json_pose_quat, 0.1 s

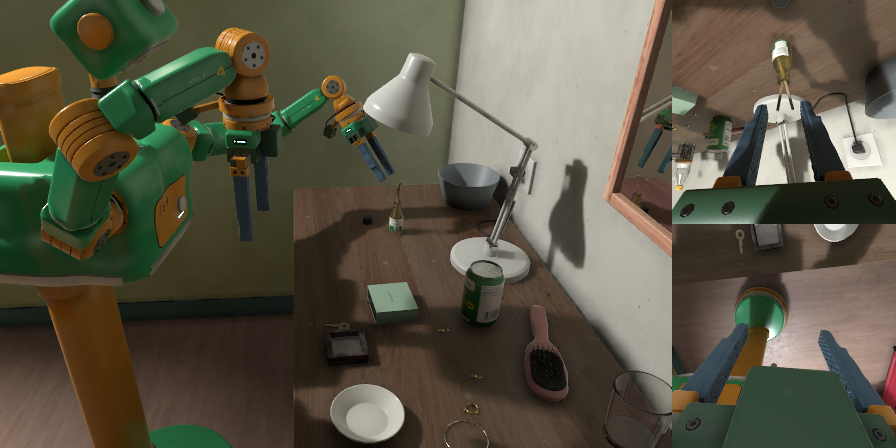R 329 -146 285, -1 0 -100, 0 -100 0, 80. L 499 353 148, 56 -25 -79, 39 92 -1, 36. Camera 528 -796 640, -11 87 -48, 99 12 0
{"right": {"position": [0.329, -0.146, 0.285], "rotation": [0.001, 1.000, -0.001, -0.005], "gripper": 0.080}, "left": {"position": [0.499, 0.353, 0.148], "rotation": [0.314, 0.186, 0.929, -0.070], "gripper": 0.036}}

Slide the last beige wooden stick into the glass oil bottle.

{"right": {"position": [0.329, -0.147, 0.285]}, "left": {"position": [0.480, 0.361, 0.189], "rotation": [0.313, 0.187, 0.928, -0.071]}}
